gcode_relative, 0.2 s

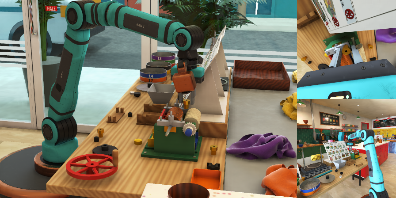R 692 -408 939, 0 0 -100, 98 -21 0, 32. Base. Camera 761 -1934 1414, -13 95 -30, 99 14 1

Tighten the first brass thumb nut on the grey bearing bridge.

G91 G1 X-0.2 Y0.0 Z-0.7 A-0.2 B0.0 C21.7 S38.8
